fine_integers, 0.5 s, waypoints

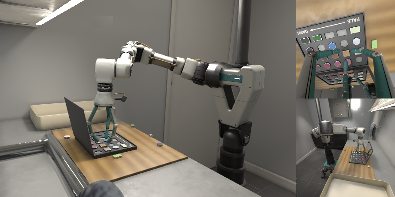R 618 -204 892, 0 -3 -100, 66 75 -2, 40, tips 0 -26 199, 23 13 199, -23 13 199. Base. Camera 968 600 1228, -57 -80 -18, -82 57 4
61796,-20439,89164,11099,29304,-393,3982,0,-2630,19934,2290,1293,19922,-2286,1307,19894,0,0,0

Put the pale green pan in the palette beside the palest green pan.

60919,-9679,89502,16805,25975,-1298,3987,0,-2667,19930,2305,1291,19916,-2299,1305,19888,-5,-14,-1
